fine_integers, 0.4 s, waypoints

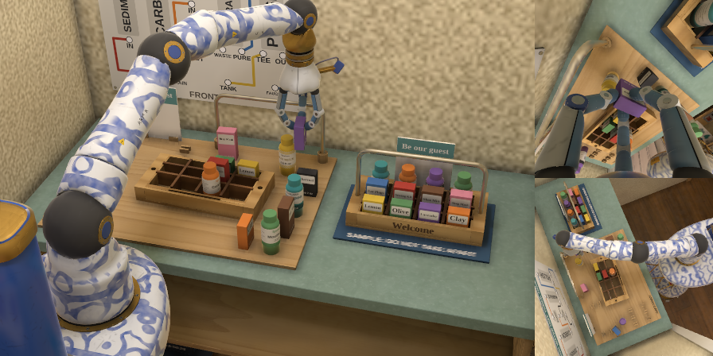R 627 -234 162, 1 0 -100, -99 -12 -1, 19, tips 0 -17 145, 16 8 146, -16 8 146. Base. Camera -830 -599 1091, 78 24 -58, 27 -96 -3
62657,-23413,16173,-23503,20811,-83,1939,0,-1695,14548,1580,814,14614,-1631,842,14626,0,0,0

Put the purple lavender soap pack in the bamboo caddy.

61608,-19118,24111,-25933,17726,-47,452,0,-287,13843,-619,-186,13314,670,-157,13326,1,0,1
